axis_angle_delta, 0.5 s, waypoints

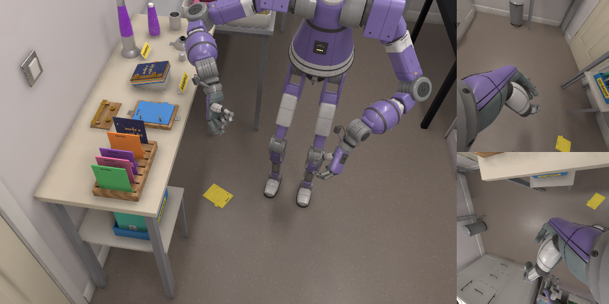R 516 -227 986, 51 84 -21, 15 -32 -93, 32, tips 16 13 113, 16 76 109, 6 43 75, -10 40 67. L 400 106 759, -7 -68 -73, -87 -31 38, 18, tips 15 -30 124, 23 -63 126, 6 -63 125, -10 -40 66. Base. Camera 1436 68 2012, -61 -19 -77, -32 95 2

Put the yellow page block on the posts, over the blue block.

right position: 0.2 -0.1 -0.2; rotation: -0.72 -0.69 -0.01 1.4; gripper: 2.2; thumb: 0.0 0.5 -0.6; index: 0.0 -0.5 -0.1; middle: 0.0 0.0 -0.1; ring: 0.0 0.0 -0.1
left position: 0.0 0.0 0.0; gripper: 1.8; thumb: 0.0 0.0 0.0; index: 0.0 0.0 0.0; middle: 0.0 0.0 0.0; ring: 0.0 0.0 0.0
base: 0.0 0.0 0.0
